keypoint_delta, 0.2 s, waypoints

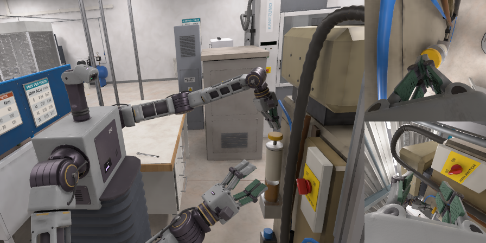R 167 402 581, 83 -43 35, 45 89 3, 65. L 381 429 1005, 37 93 -6, -89 33 -33, 0. Camera 1729, -3 36 93, 100 8 0

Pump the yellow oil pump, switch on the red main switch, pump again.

R532509525546534422510529469 L500500500496502498504499500
